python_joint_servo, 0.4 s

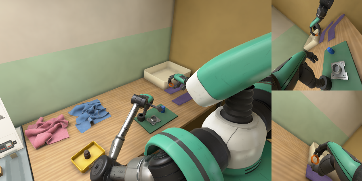R joints 80 77 -92 107 -1 -28 90, 617 -338 918, 56 2 -83, 83 3 56, 28, tips 15 25 124, 24 68 125, 6 68 125, -10 43 56, -22 42 51. L joints 51 25 -52 107 42 -60 0, 520 -52 899, 26 -13 -96, -50 83 -25, 66, tips 15 -6 125, 24 -88 125, 6 -87 126, -10 -41 66, -21 -39 60. Torso joints 233. Base. Camera -84 403 1530, 71 -44 -55, -54 -84 -2
right.servo_j([1.403, 1.342, -1.603, 1.868, -0.017, -0.493, 1.579])
right.gripper.move(0.028)
right.move_thumb(0.015, 0.025, 0.124)
right.move_index(0.024, 0.068, 0.125)
right.move_middle(0.006, 0.068, 0.125)
right.move_ring(-0.010, 0.043, 0.056)
right.move_little(-0.022, 0.042, 0.051)
left.servo_j([0.886, 0.443, -0.905, 1.866, 0.734, -1.042, -0.006])
left.gripper.move(0.066)
left.move_thumb(0.015, -0.006, 0.125)
left.move_index(0.024, -0.088, 0.125)
left.move_middle(0.006, -0.087, 0.126)
left.move_ring(-0.010, -0.041, 0.066)
left.move_little(-0.021, -0.039, 0.060)
torso.move(0.233)
base.move(0.000, 0.000, 0.000)

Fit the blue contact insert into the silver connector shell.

right.servo_j([1.403, 1.342, -1.602, 1.869, -0.018, -0.493, 1.579])
right.gripper.move(0.013)
right.move_thumb(0.016, 0.039, 0.121)
right.move_index(0.023, 0.060, 0.123)
right.move_middle(0.006, 0.062, 0.122)
left.servo_j([1.127, 0.065, -1.009, 1.351, 1.018, -1.176, -0.295])
left.gripper.move(0.067)
left.move_index(0.023, -0.088, 0.126)
left.move_middle(0.006, -0.088, 0.126)
